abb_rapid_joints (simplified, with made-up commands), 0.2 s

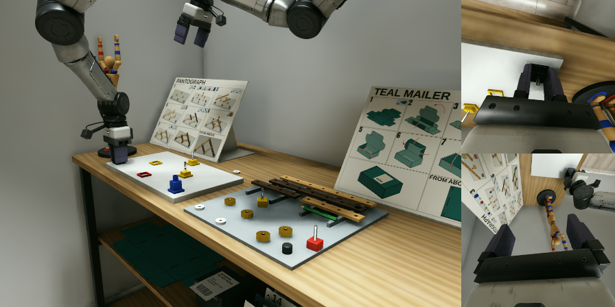R joints 54 -17 -57 73 39 -90 10, 494 237 396, 15 35 -93, -85 53 6, 94. L joints 32 51 -74 64 70 -47 -36, 416 471 34, 0 -1 -100, 78 63 -1, 25. Torso joints 542. Camera -702 146 336, 97 -3 -25, -3 -100 -1
T_ROB_R: MoveAbsJ [53.5,-16.6,-57.4,72.7,39.1,-90.4,10.4], v10, fine, tool0;
T_ROB_R: g_MoveTo 94.0;
T_ROB_L: MoveAbsJ [32.1,51.1,-74.3,63.8,69.9,-47.4,-36.1], v10, fine, tool0;
T_ROB_L: g_MoveTo 25.1;
Set_torso [542.4];

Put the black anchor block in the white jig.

T_ROB_L: g_MoveTo 30.8;
